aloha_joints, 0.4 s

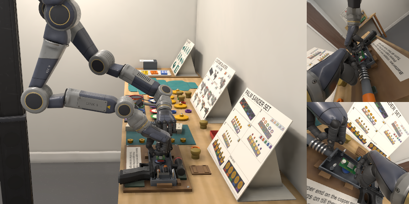R joints 17 -16 0 96 2 -38 -2, 398 -285 35, 8 -2 -100, 96 -26 9, 0, tips 17 40 105, 20 50 106, 7 44 65, -10 40 58, -21 41 53. L joints -24 45 -16 17 81 -64 -110, 438 -176 45, -9 -37 -92, 24 89 -38, 0, tips 21 -44 80, 17 -51 125, 6 -44 74, -10 -40 66, -22 -39 59. Torso joints 797. Base. Camera -35 -1525 614, 30 92 -27, 95 -30 1
[-0.420, 0.789, -0.278, 0.288, 1.407, -1.126, -1.925, 0.00, 0.021, -0.044, 0.080, 0.017, -0.051, 0.125, 0.006, -0.044, 0.074, -0.010, -0.040, 0.066, -0.022, -0.039, 0.059, 0.290, -0.280, 0.000, 1.679, 0.029, -0.667, -0.043, 0.00, 0.017, 0.040, 0.105, 0.020, 0.050, 0.106, 0.007, 0.044, 0.065, -0.010, 0.040, 0.058, -0.021, 0.041, 0.053, 0.797, 0.000, 0.000, 0.000]

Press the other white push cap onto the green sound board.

[-0.429, 0.795, -0.276, 0.258, 1.407, -1.115, -1.940, 0.00, 0.021, -0.044, 0.081, 0.015, -0.057, 0.126, 0.006, -0.044, 0.075, -0.010, -0.040, 0.066, -0.022, -0.039, 0.060, 0.290, -0.279, -0.001, 1.697, 0.026, -0.693, -0.040, 0.00, 0.019, 0.053, 0.098, 0.021, 0.041, 0.099, 0.007, 0.044, 0.066, -0.009, 0.041, 0.058, -0.021, 0.040, 0.053, 0.796, 0.000, 0.000, 0.000]
